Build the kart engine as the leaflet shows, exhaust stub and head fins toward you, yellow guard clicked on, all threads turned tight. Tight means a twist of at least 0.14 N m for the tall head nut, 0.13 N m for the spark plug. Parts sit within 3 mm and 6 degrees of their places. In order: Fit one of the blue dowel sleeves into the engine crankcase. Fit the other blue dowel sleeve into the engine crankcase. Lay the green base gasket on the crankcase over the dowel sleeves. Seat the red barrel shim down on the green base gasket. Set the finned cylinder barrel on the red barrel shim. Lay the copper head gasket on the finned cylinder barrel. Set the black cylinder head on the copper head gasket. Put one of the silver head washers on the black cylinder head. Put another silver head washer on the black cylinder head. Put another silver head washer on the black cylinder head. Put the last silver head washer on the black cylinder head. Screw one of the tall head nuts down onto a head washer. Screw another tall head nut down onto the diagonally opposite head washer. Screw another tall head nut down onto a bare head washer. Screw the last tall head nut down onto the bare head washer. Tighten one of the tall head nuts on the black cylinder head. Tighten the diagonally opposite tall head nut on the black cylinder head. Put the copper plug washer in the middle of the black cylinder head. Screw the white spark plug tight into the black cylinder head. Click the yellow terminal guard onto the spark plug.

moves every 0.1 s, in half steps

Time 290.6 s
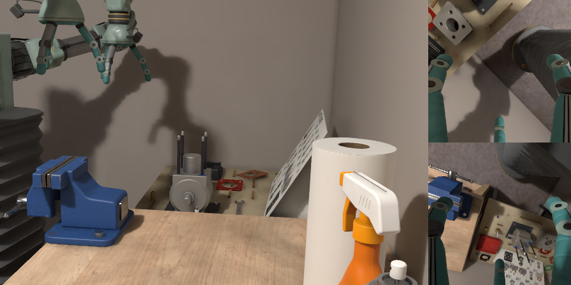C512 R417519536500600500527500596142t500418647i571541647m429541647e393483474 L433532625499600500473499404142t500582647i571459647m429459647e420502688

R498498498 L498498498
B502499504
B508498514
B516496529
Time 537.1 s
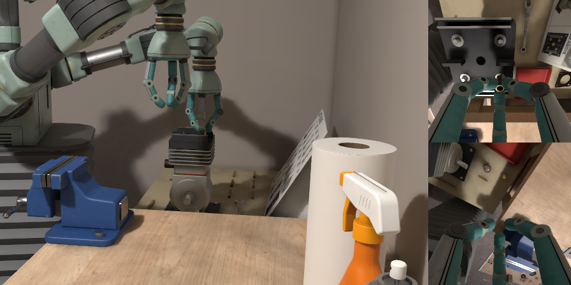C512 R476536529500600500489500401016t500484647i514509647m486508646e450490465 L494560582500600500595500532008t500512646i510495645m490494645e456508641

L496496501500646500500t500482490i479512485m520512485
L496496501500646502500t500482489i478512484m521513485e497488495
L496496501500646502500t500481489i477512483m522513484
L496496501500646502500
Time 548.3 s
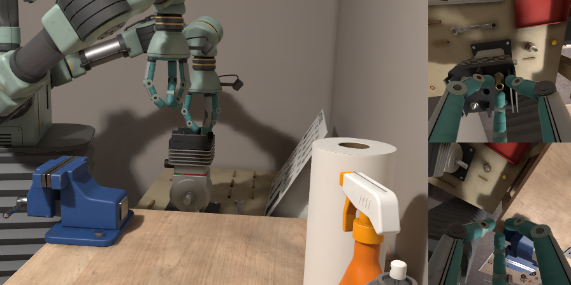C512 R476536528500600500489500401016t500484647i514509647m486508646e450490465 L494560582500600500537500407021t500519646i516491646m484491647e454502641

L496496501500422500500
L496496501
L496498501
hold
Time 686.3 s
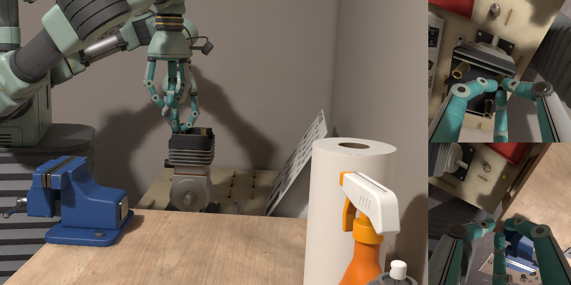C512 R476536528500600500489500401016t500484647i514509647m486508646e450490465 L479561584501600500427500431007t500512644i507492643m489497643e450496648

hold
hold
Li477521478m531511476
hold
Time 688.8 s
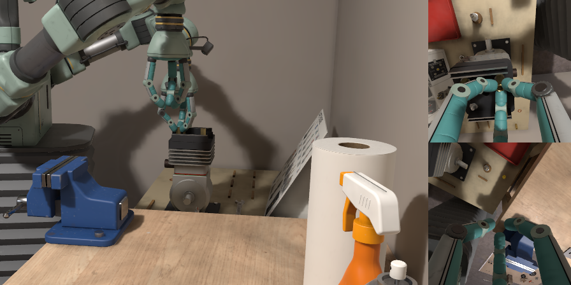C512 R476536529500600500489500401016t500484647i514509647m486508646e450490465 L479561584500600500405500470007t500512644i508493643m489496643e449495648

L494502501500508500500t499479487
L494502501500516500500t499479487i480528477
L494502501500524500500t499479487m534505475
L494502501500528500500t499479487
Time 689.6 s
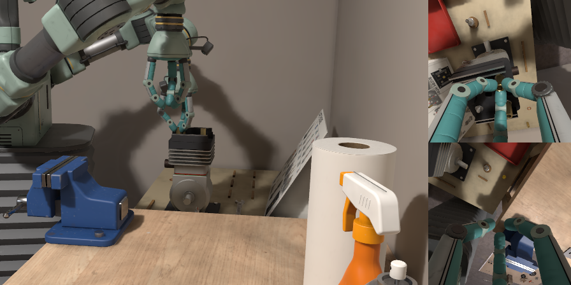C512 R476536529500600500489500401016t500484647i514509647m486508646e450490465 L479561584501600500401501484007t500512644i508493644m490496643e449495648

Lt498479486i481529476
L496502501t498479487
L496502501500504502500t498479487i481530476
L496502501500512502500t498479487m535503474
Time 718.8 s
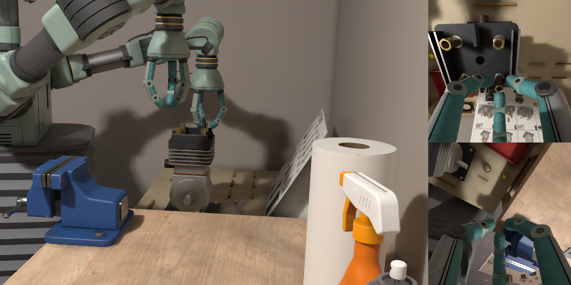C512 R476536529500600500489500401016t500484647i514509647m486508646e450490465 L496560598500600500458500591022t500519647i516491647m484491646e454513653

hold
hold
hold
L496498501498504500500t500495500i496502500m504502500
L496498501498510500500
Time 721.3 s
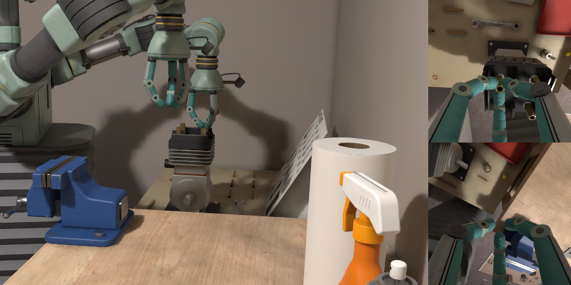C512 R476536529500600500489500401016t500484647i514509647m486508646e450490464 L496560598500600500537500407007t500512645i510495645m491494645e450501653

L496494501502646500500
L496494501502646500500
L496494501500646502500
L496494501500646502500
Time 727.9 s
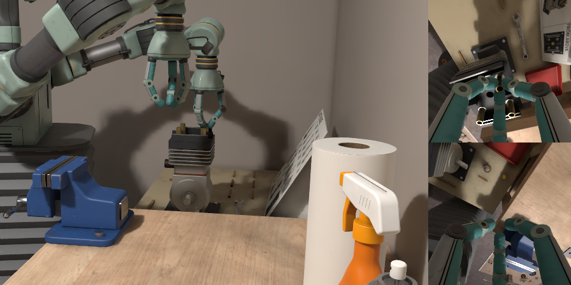C512 R476536529500600500489500401016t500484647i514509647m486508646e450490464 L496560598500600500600500498007t500512645i510495645m490494645e451504653

L496494501502646500500
L496494501500646502500e499494494
L496494501500646502500
L496494501500646502500
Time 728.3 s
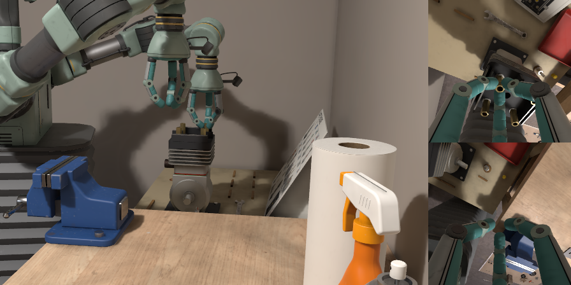C512 R476536529500600500489500401016t500484647i514509647m486508646e450490464 L496560598500600500570500428007t500512645i510495645m490494645e451502653

L496494501500646500500
L496494501500646500500
L496494501500646500500
L496494501502646500500
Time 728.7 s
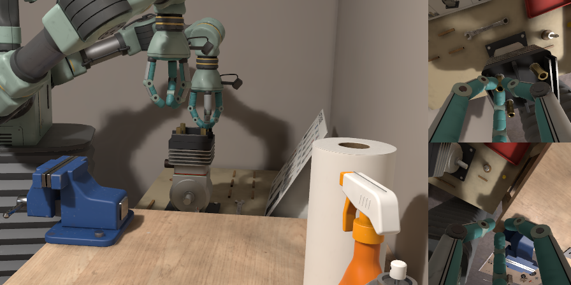C512 R476536529500600500489500401016t500484647i514509647m486508646e450490464 L496560598500600500499500400007t500511645i510495645m490494645e450500652

L496494501502646500500
L496494501500646500500i475514481m524515482
L497494503500644500500
L497494503500644500500
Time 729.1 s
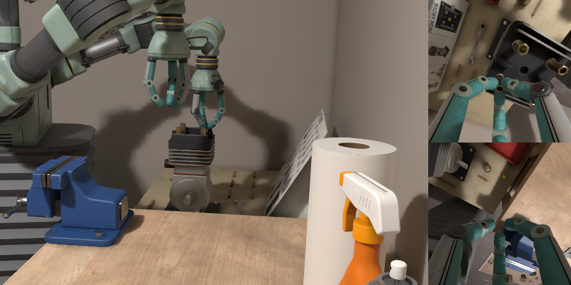C512 R476536529500600500489500401016t500484647i514509647m486508646e450490464 L496560598500600500429500430007t500511645i510495645m490494645e450498652

L495494503500646500500
L497494503502638500500
L497494503502602500500
L497494503500560500500
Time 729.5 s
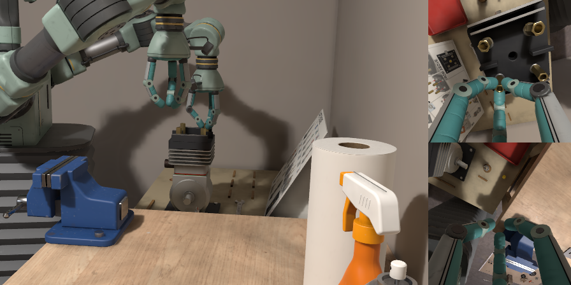C512 R476536528500600500489500401016t500484647i514509647m486508646e450490464 L496560598500600500400500495007t500511645i510495645m490494645e449497651

Lt500484490i479512485m520513485
Lt500488493i483509489m516511489
L497494503500502500500t500487492i482510488m517511488
Lt500484490i479512485m520513485
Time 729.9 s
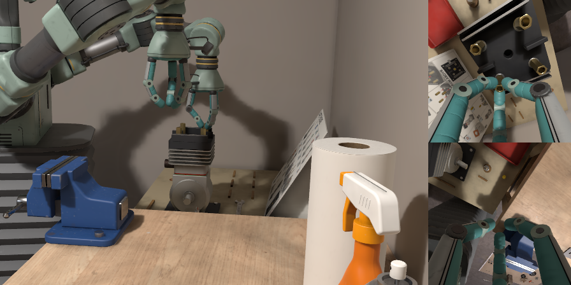C512 R476536528500600500489500401016t500484647i514509647m486508646e450490464 L496560598500600500400500506008t500512645i510494646m490494645e449497651

Lt500481489i476513482m523514483
L497494503500498500500t500490495i487507492m512508492
L497494503500494500500t500501500i500500501m500500501
L497494503500484500500t500502500i501499500m499499500
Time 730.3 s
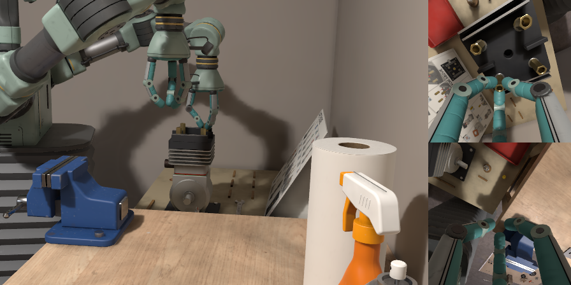C512 R476536528500600500489500401016t500484647i514509647m486508646e450490464 L496560598500600500400500505010t500513645i511494647m489493646e449497651

L496494501500472500500t500503500i502499500m498499500
L496496501500444500500t500503500i502499499m497499499
L496498501500412500500t500502500
L496500501500382498500
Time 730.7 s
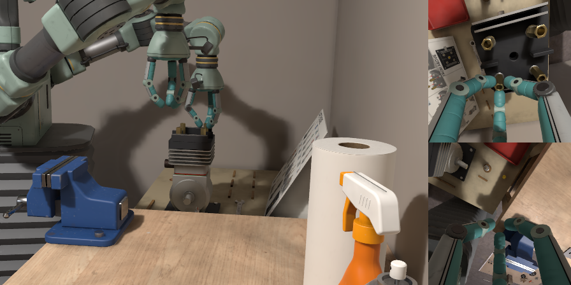C512 R476536529500600500489500401016t500484647i514509647m486508646e450490465 L496560598500600500404500474016t500516645i514493646m486492645e449497651

L496500501500364498500t500501500i502498500m498499500
L497498503500358498500t500502501m498499501e507518503
L498498502498354498500i502498500
L498498502498354498500
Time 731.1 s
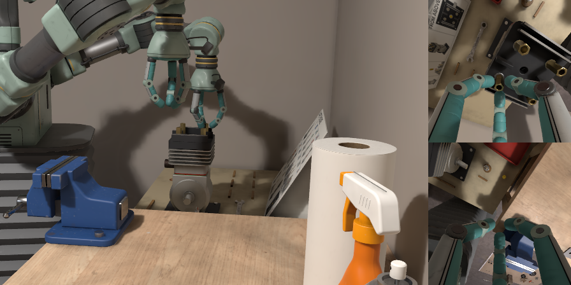C512 R476536529500600500489500401016t500484647i514509647m486508646e450490465 L496560598500600500448500415020t500518646i515491646m484491646e450498652

L498498500498354498500t500501500
L496498501498354500500t500501500
L496498501498354500500
L496496501500354500500m499499500
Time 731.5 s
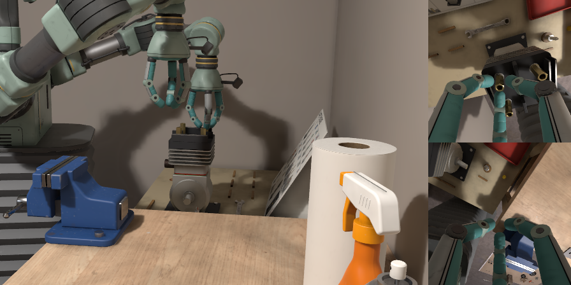C512 R476536529500600500489500401016t500484647i514509647m486508646e450490465 L496560598500600500523500403021t500519646i516491646m484491646e450500652

L497496503500354500500
L498498500500354498500
L498498500500356498500
L498498500500356498500
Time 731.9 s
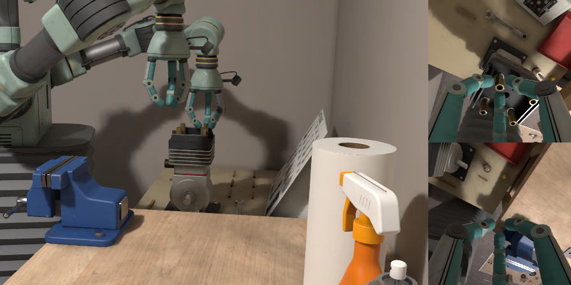C512 R476536529500600500489500401016t500484647i514509647m486508646e450490465 L496560598500600500585500447022t500519646i516491646m483490646e451502653

L496498501498354500500
L497498503498354498500
L496498501498354498500
L497498503500354500500
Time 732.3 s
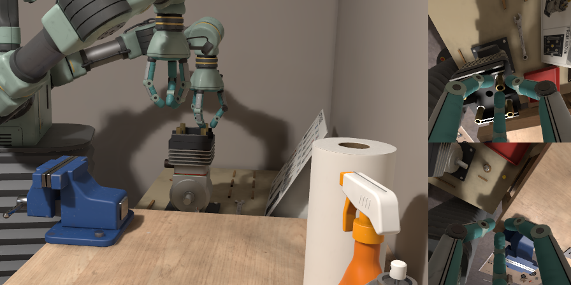C512 R476536529500600500489500401016t500484647i514509647m486508646e450490465 L496560598501600500598500522022t500519646i516491646m483490646e451504653

L498498500500354500500e509522496
L498496500500354500500
L498498500500354498500
L498498500498354498500
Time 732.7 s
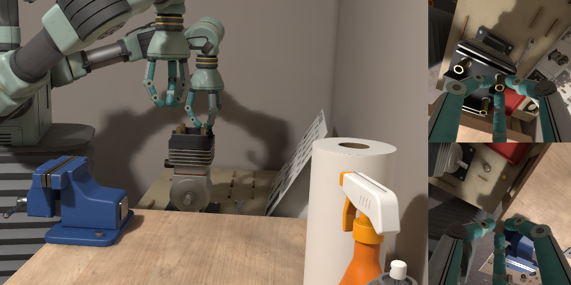C512 R476536529500600500489500401016t500484647i514509647m486508646e450490465 L496560598500600500554500584022t500519646i516491646m483490646e452507653

L496498501498354498500
L497498503498354498500
L497498503498354500500
L498498502500378500500
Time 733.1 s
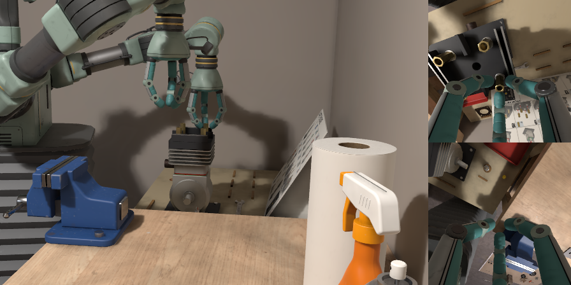C512 R476536529500600500489500401016t500484647i514509647m486508646e450490465 L496560598500600500479500598022t500519646i516490646m483490646e453510654

L498496500500420500500
L498498500500460500500
hold
hold
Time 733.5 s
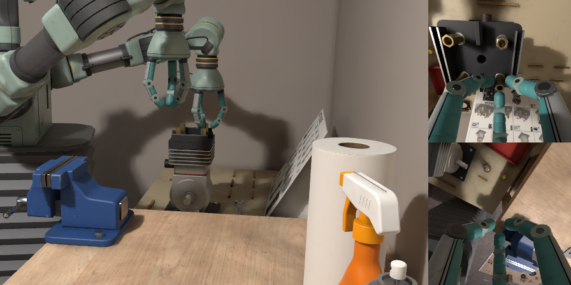C512 R476536529500600500489500401016t500484647i514509647m486508646e450490465 L496560598500600500455500589022t500519646i516491646m483490646e454512654

hold
L496498501500504500500t500497500i498502500m503502500
L496498501500510500500t500496500i497502500m504502500
L496498501500522500500t500496500m504502500
L496496501500540500500t500496500i497502500m504502500
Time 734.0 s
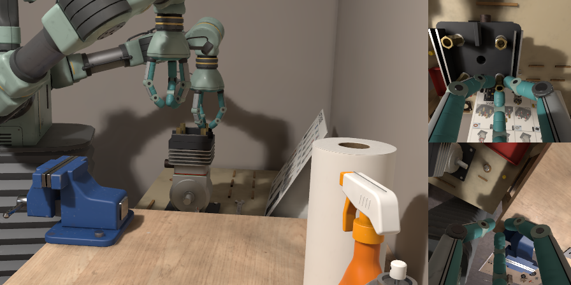C512 R476536529500600500489500401016t500484647i514509647m486508646e450490465 L496560598500600500459500591015t500515646i514492646m487492646e454511654

L497496503500572500500t500496500i497502500m504502500e500496498
L497498503500604500500t500501500i500499500m500501500
L496498501500630500500t500492496i490506494m511507493
L498498500500640500500t500484491i481511487m522512485
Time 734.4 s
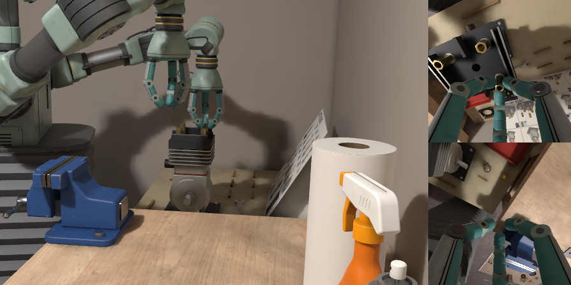C512 R476536529500600500489500401016t500484647i514509647m486508646e450490465 L496560598500600500504500600012t500513646i511493646m487494647e453510654

L498498500500644500500t500480488i476514483m527514481
L496496501502646500500t500479486i476514481m527514479
L496496501502646500500t500480487m525515480
L496494501502646500500
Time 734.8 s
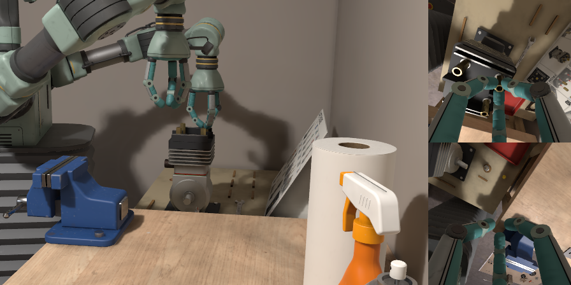C512 R476536529500600500489500401016t500484647i514509647m486508646e450490465 L496560598500600500573500569007t500511645i511495645m491493645e452507653

L496494501500646500500t500479487i474513480m526516479
L496494501500646500500t500479486i473513479m526517478
L497494503500646500500
L496494501502646500500
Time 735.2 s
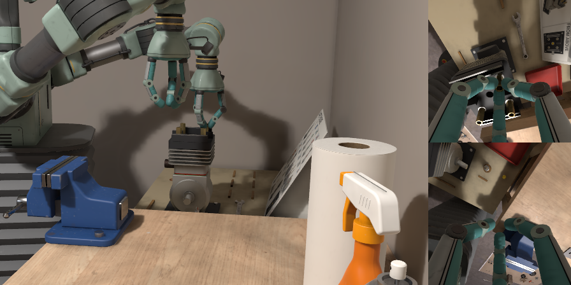C512 R476536529500600500489500401016t500484647i514509647m486508646e450490464 L496560598500600500600500498007t500511645i511495645m491494645e451504653

L497494503502646500500
L496494501502646500500
L497494503500646500500
L497494503500646500500
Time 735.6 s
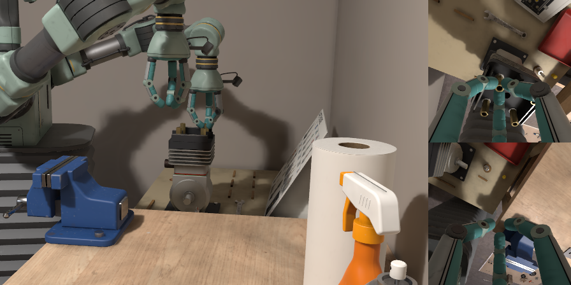C512 R476536529500600500489500401016t500484647i514509647m486508646e450490464 L496560598500600500570500428007t500511645i511495645m491494645e450501652

L497494503500646500500t500478486i472513479m526517477
L497494503502644500500
L497494503502644500500
L497494503502646500500m526518477
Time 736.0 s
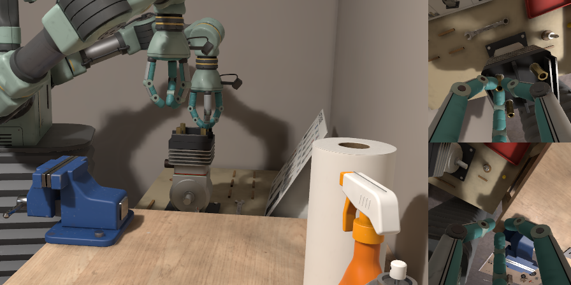C512 R476536528500600500489500401016t500484647i514509647m486508646e450490464 L496560598500600500499500400007t500511645i510495645m491494645e450499652

L497494503500646502500
L497494503500646502500
L497494503500646500500
L497494503500646500500
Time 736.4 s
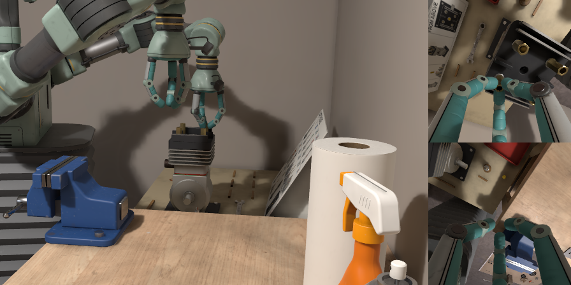C512 R476536528500600500489500401016t500484647i514509647m486508646e450490464 L496560598500600500429500429007t500511645i510495645m491494645e449498652

L497494503500646500500
L496494501500638500500
L496494501500602500500
L496494501500560500500
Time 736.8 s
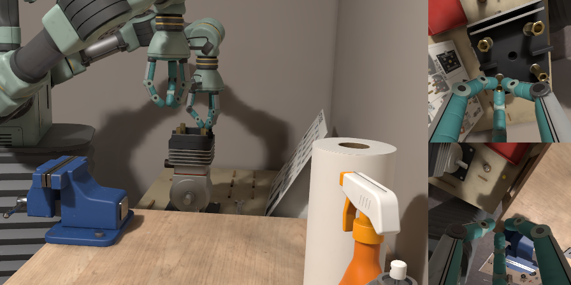C512 R476536529500600500489500401016t500484647i514509647m486508646e450490465 L496560598500600500400500495007t500511645i510495645m490494645e449497651

Lt500481488i475511482m524516480
Lt500486492i480507488m518513486
hold
Lm518514486
Lt500492496i489504494m510508493
L497494503500496500500t500500499i500501500m501500500
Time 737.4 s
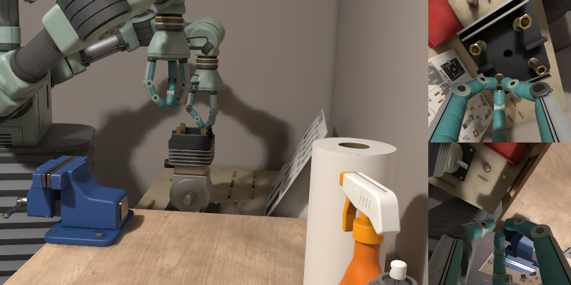C512 R476536529500600500489500401016t500484647i514509647m486508646e450490465 L496560598500600500400500506008t500511645i510494645m490494645e449496651

L497494503500486500500t500501500i501499500m499499500
L497494503500470500500t500502500i502499500m498499500
L497496503500444500500t500502500e506512499
L498498500500410498500i501499499
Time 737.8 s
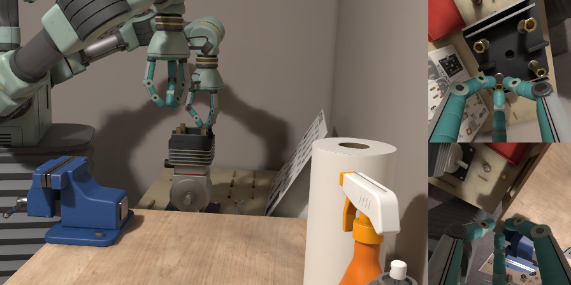C512 R476536529500600500489500401016t500484647i514509647m486508646e450490465 L496560598500600500400500493013t500514645i513493645m488492646e449496651

L498500500500382498500
L496498501500364498500
L497498503500358500500t500501500m498499500
L497498503498354500500i500500501
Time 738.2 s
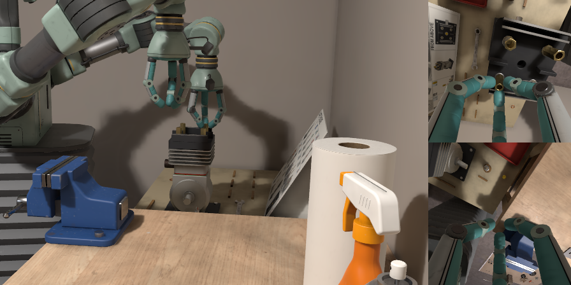C512 R476536529500600500489500401016t500484647i514509647m486508646e450490465 L496560598500600500425500433015t500515645i514492645m487492646e449498652

L498498502498354500500
L498498500498354498500t500501501i501500501
L498498500500354498500t500502501i502499501m498500501
L496498501500354498500t500503501
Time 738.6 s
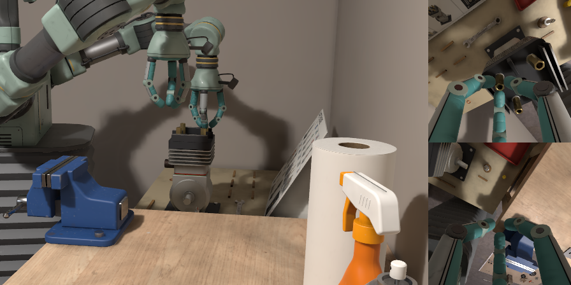C512 R476536529500600500489500401016t500484647i514509647m486508646e450490465 L496560598500600500494500400018t500516646i514492646m485491646e450499652

L496498501500354500500
L496496501500354500500
L498496500500354500500i501499500m499499500
L496496501500354498500e509522502
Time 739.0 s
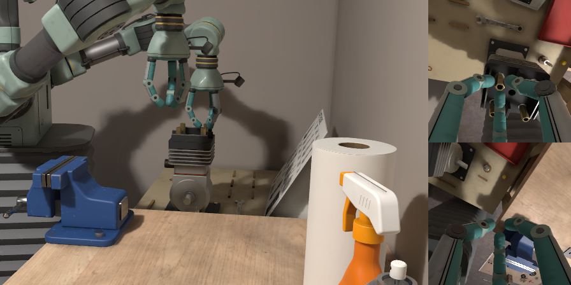C512 R476536529500600500489500401016t500484647i514509647m486508646e450490465 L496560598500600500566500425021t500519646i516491646m484491647e450501652

L496498501500354498500
L497498503498354498500
L498498502498356498500
L498498502498356498500
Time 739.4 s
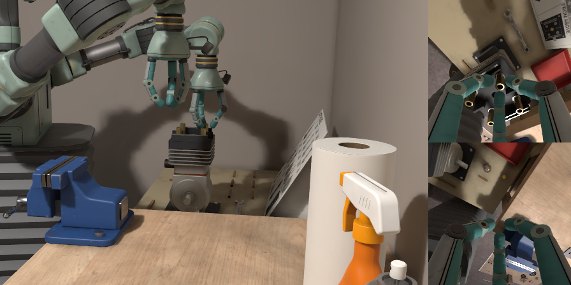C512 R476536529500600500489500401016t500484647i514509647m486508646e450490465 L496560598500600500600500493022t500519646i516491646m483490647e451504653

L498498500500356500500
L496498501500354500500
L496498501500354500500
L496498501498354500500
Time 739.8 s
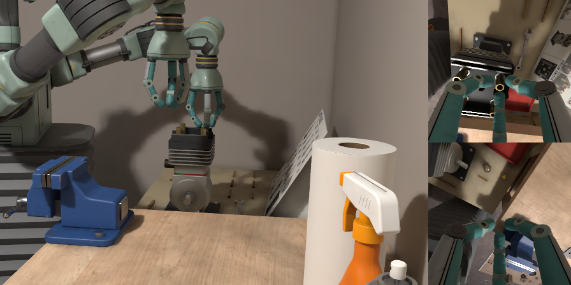C512 R476536529500600500489500401016t500484647i514509647m486508646e450490465 L496560598500600500576500565022t500519646i516491646m483490647e452506653

L498498500498354498500
L498498502498354498500
L498498500500354498500
L496498501500354500500
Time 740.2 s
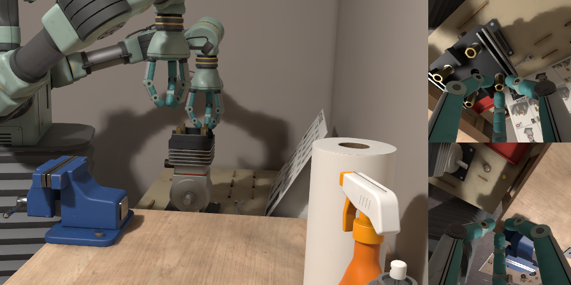C512 R476536529500600500489500401016t500484647i514509647m486508646e450490465 L496560598500600500509500600022t500519646i516491646m483490647e453509654

L496498501500378500500
L496498501498418500500
hold
hold
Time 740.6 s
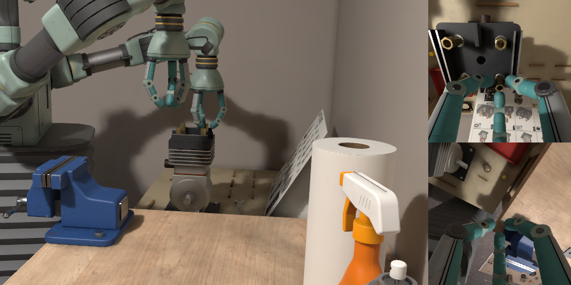C512 R476536529500600500489500401016t500484647i514509647m486508646e450490465 L496560598500600500456500590022t500519646i516491646m483490647e454512654

L498496502
hold
Lt500496500i497502500m504502500
L498498500500504500500t500495500i496502500m504503500
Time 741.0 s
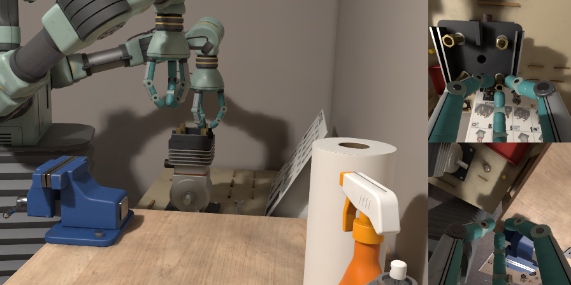C512 R476536529500600500489500401016t500484647i514509647m486508646e450490465 L496560598500600499455500589019t500517646i515491646m485491647e454512654

L498498500502510500500t500495500m504503500
L496498501502522500500t500496500i496502500m504503500
L496498501502540500500t500497499i497502499m504502498
L496498501500572500500t500490495i488507493m513507492
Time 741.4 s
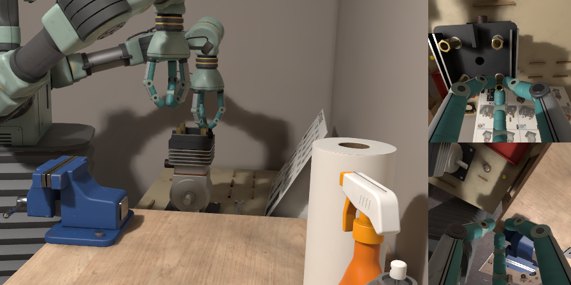C512 R476536529500600500489500401016t500484647i514509647m486508646e450490465 L496560598500600500467500594011t500513647i511493646m488494647e454511654

L496498501500604500500t500483490i480512486m522512485
L496498501500628502500t500483490i480512486m522512485
L496496501500640500500
L496496501500644500500t500485491i482511487m520511486
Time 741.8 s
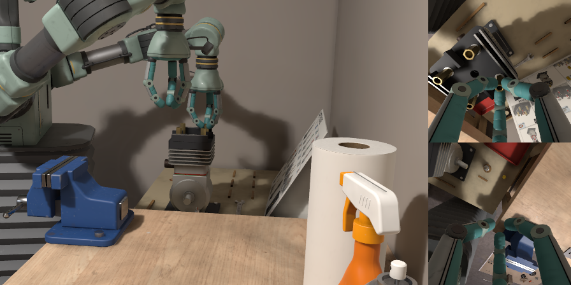C512 R476536529500600500489500401016t500484647i514509647m486508646e450490465 L496560598500600500532500595008t500512646i510494645m489495646e453508653

L496496501500646500500t500483490i480512485m522512484
L496496501500646502500
L496496501502646502500t500482489i479512485m523513483
L496496501502646500500e499490494
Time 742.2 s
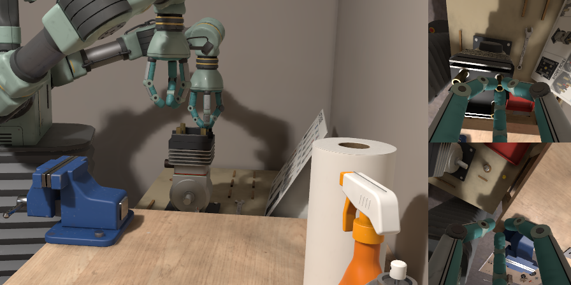C512 R476536529500600500489500401016t500484647i514509647m486508646e450490464 L496560598500600500589500545007t500511645i510494645m490495645e452505653

L496496501500646500500
L496496501500646500500
L496496501500646502500
L496496501500646500500
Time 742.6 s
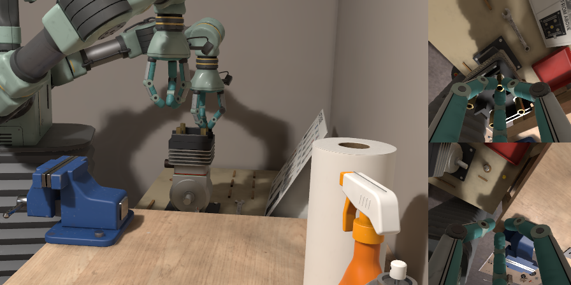C512 R476536529500600500489500401016t500484647i514509647m486508646e450490464 L496560598500600500595500469007t500511645i510494645m490495645e451503653

L496496501500646500500
L496496501500646500500
L497494503502646500500
L496496501502646500500
